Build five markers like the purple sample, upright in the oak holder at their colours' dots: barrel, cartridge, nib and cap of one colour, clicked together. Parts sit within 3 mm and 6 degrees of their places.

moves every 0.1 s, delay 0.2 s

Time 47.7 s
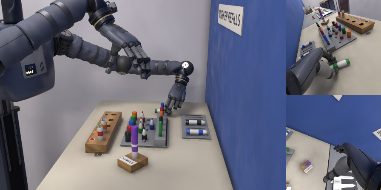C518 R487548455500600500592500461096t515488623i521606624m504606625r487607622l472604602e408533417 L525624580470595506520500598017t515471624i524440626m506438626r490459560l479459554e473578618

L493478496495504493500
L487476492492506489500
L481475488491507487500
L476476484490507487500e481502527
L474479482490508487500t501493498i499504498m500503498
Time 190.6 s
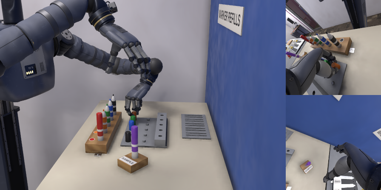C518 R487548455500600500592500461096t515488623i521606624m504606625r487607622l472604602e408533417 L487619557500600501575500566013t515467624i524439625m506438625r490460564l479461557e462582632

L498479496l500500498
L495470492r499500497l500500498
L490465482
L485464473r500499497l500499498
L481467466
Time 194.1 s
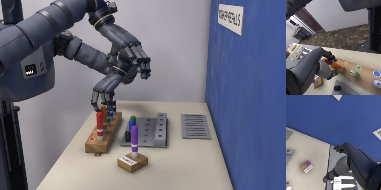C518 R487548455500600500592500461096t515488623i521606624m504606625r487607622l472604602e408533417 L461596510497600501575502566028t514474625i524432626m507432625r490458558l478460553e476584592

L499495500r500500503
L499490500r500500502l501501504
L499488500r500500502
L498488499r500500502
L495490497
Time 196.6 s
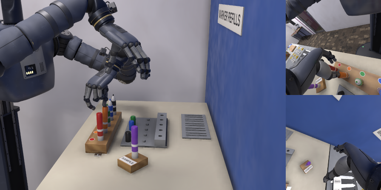C518 R487548455500600500592500461096t515488623i521606624m504606625r487607622l472604602e408534417 L456590506497600501575501566038t513484626i524431626m507431625r490460566l479461560e478582587

Lt502491498
hold
Lt501496499
hold
hold
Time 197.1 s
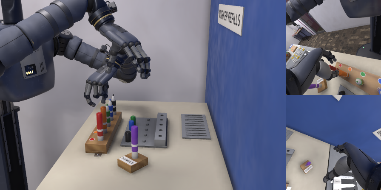C518 R487548455500600500592500461096t515488623i521606624m504606625r487607622l472604602e408533417 L456588506497600501575502566030t514476624i524431626m507431625r490460566l479461560e478581586

hold
hold
L501496501
L503492504
L510492513
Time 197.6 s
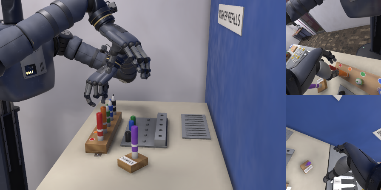C518 R487548455500600500592500461096t515488623i521606624m504606625r487607622l472604602e408533417 L457587507497600501575502566029t515476624i524431626m507431625r490460566l479461560e479580586

L517496523
L524504532500500499500
L528512537
L529519539500501499500
L529523538e490501539
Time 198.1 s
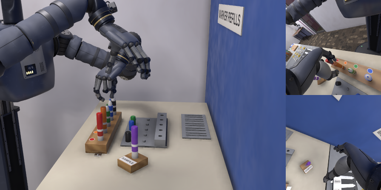C518 R487548455500600500592500461096t515488623i521606624m504606625r487607622l472604602e408533417 L467587520498600500575502566029t515476624i524431626m507431625r490460566l479461560e478580599

L528526536501500499500
L527528534
L523528530500500499500
L519527525
L514525518500501499500
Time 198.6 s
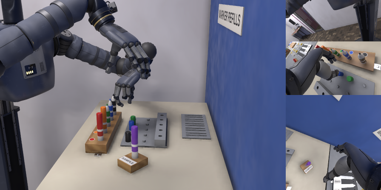C518 R487548455500600500592500461096t515488623i521606624m504606625r487607622l472604602e408533417 L482601539499600500575501566029t515476624i524431626m507431625r490460566l479461560e472581617

L509522511
L504516505501500499500
L502510502
hold
hold
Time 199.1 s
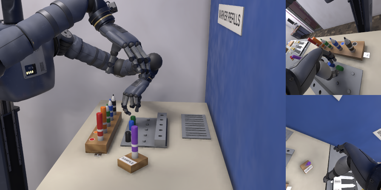C518 R487548455500600500592500461096t515488623i521606624m504606625r487607622l472604602e408533417 L486611544500600501576499565029t515476624i524431626m507431625r490460566l479461560e468583622

L499500500
hold
L500501500
L500504500
L500508500499500500500
L500512500
L500515500t500496500i500505500m500504500
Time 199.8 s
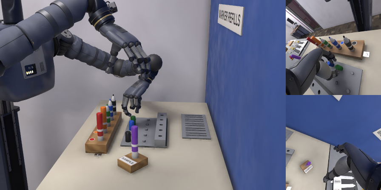C518 R487548455500600500592500461096t515488623i521606624m504606625r487607622l472604602e408533417 L486613544500600501576499565029t515476624i524431626m507431625r490460566l479461560e468584622

L500512500t500495500i500506500m500505500
L500507500t500495500i500506500m500505500
L500503500t500495500i500506500m500505500
Lt500496500i500506500m500505500
Lt500498500i500507500m500505500
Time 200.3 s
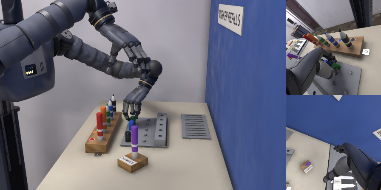C518 R487548455500600500592500461096t515488623i521606624m504606625r487607622l472604602e408533417 L486619544500600500576500565018t515470624i524437626m507436625r490460566l479461560e467585622

Lt501497499i500502499m499501499
Lt501492497i499503498m499502498r500500498l500499498
Lt501489497i499503498m499503498r500500497l501500497
L500499500t501491498m500503499r500500497l501500497
L500495500i499505498m500504499r500500497l501499497
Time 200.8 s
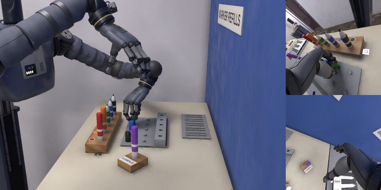C518 R487548455500600500592500461096t515488623i521606624m504606625r487607622l472604602e408533417 L486619544500600500576500565014t515469624i524440626m506439625r490460565l479461558e467586622

L499489499r500500497l501500497
L495481497r500500497l500500498
L490474493i499505499r500499497l500500498
L483468486
L476463481r500499497l500499498
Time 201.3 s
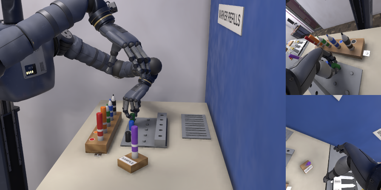C518 R487548455500600500592500461096t515488623i521606624m504606625r487607622l472604602e408533417 L485613543500600500576500565013t515469624i524441625m506440625r490460560l479461554e468584621

L472462478
L472464478
L473468479r500499499l500499499
L474473480
L478480483
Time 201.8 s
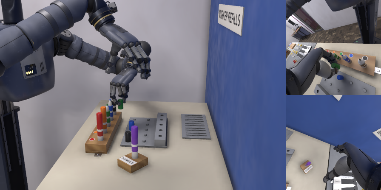C518 R486548455500600500592500461096t515488623i521606624m504606625r487607622l472604602e408533417 L472593533501600500576500565013t515469624i524441626m506439625r490459557l478459552e474580612

L483486486
L489494491
L493501495
hold
hold
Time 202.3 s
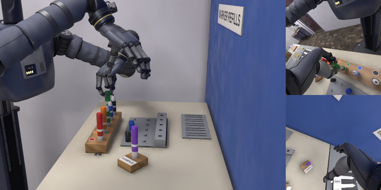C518 R486548455500600500592500461096t515488623i521606624m504606625r487607622l472604602e408533417 L462586525500600500576500565013t515469624i524441626m506439625r490458556l478459551e477579604

hold
L501503500500499501500
L503507500500499502500
L502509500
L501511501
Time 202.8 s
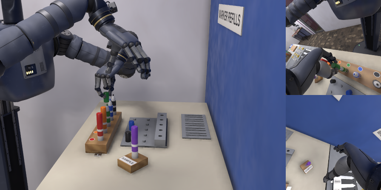C518 R486548455500600500592500461096t515488623i521606624m504606625r487607622l472604602e408533417 L462587525499600500575500566013t515469624i524441626m506439625r490458556l478459551e476580605

L500514501
L499516500t500493498i499504499m500502499r500499500
L499513500t500498500i500501500m500501500
L500509500t500501500i500499500m500499500r500501500
Lt500502500i500498500m500498500r500501500
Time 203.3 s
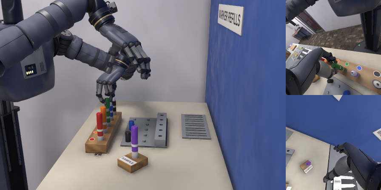C518 R487548455500600500592500461096t515488623i521606624m504606625r487607622l472604602e408533417 L462594525498600500575501566014t514469624i524440626m506439625r490457556l478459551e474583607

Lt500503500i500497500m500497500
Lt500504500i500496500m500496500
Lt501505500i500492500m500494500r500500503l500500503
Lt501503500r500501504l500501503
Li500496500r500501507l501502506
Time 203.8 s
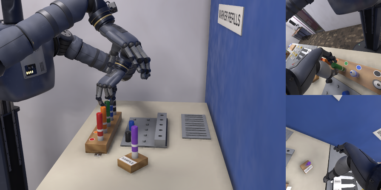C518 R487548455500600500592500461096t515488623i521606624m504606625r487607622l472604602e408533417 L462596525498600500575501566023t514473625i524436626m506435625r490458556l478459551e474584607

hold
L500495500r500501504l500500503
L500490500r500500502l500500502
L499488499r500500502
L497488498
